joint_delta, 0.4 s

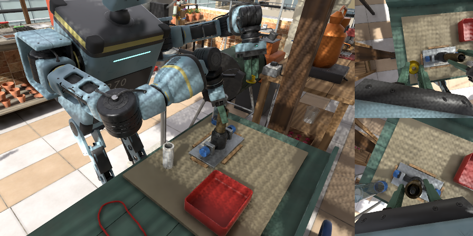R joints 106 3 -73 92 -115 91 47, 498 103 154, 30 23 -93, 61 -79 0, 50. L joints 129 62 -84 113 -86 89 32, 496 287 246, 31 -11 -95, -34 -94 0, 23. Torso joints 430. Base. Camera 806 -527 566, -53 65 -53, 76 65 4

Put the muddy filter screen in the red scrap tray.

R498500499500499499500483 L500500500500500500500478 B500500500
